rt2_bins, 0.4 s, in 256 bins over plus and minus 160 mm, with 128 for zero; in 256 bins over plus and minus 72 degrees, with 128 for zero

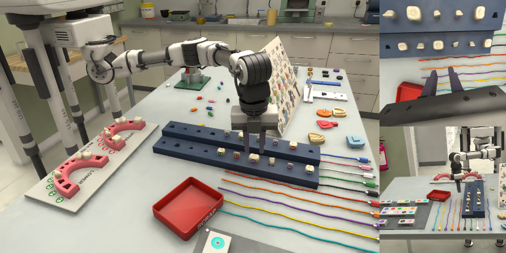R 843 -182 118, 8 6 -100, 98 17 9, 27. Base. Camera 904 -759 531, -34 79 -52, 93 37 -5

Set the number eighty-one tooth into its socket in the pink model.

0 184 160 110 128 127 100 193 128 128 128
